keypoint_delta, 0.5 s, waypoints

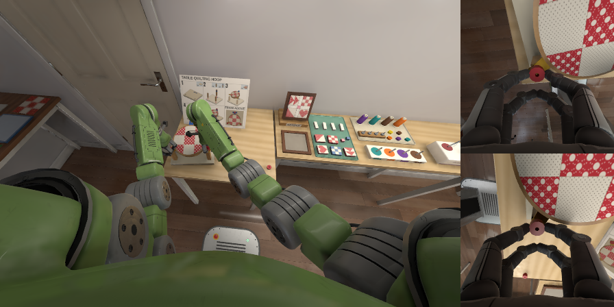R -102 670 432, 6 100 0, -6 0 100, 19, tips 18 -17 146, 18 18 146, -18 5 142, -18 -6 142. L -319 671 411, 0 100 -1, 98 0 -22, 20, tips 18 17 147, 18 -18 147, -18 -6 142, -18 6 142. Base. Camera 1659, 0 86 51, 100 0 0

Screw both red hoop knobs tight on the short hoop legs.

R499498500503501497499500505t500497500i500502501m500502500r500497501 L500498500505501501496501499t500503500i500497500m500497500r500503500 B500500500
